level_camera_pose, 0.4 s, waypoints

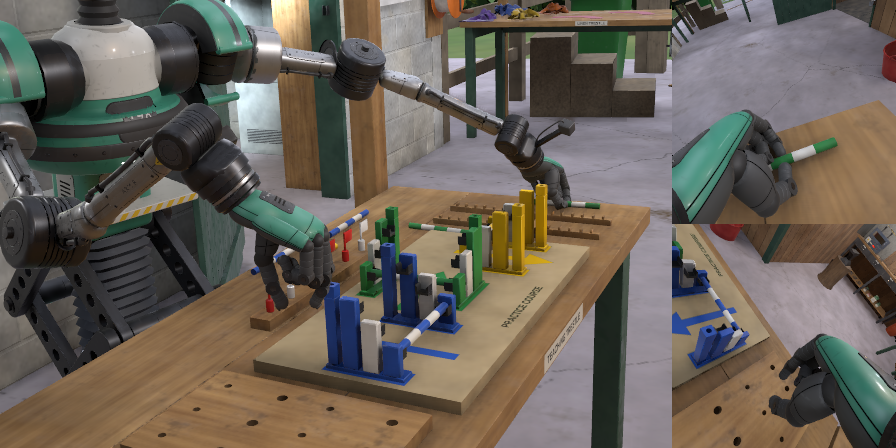R -66 380 950, -1 100 1, 100 1 -6, 12, tips 15 28 124, 15 66 125, 6 43 74, -10 40 66, -21 39 60. L 446 549 1781, 35 92 -17, -42 -1 -91, 1, tips 18 -34 106, 19 -57 107, 7 -43 72, -10 -40 64, -21 -39 58. Base. Camera 1345, -2 30 95, 100 6 0
R484595487499600501600501494012t500500500i500500500m500500500r500500500l500500500 L611637695535592483458499409001t500500500i500500500m500500500r500500500l500500500 B500500500

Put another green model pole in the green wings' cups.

L611635695535592483458499409000t500495498i501504499m500500495r500500496l500500497
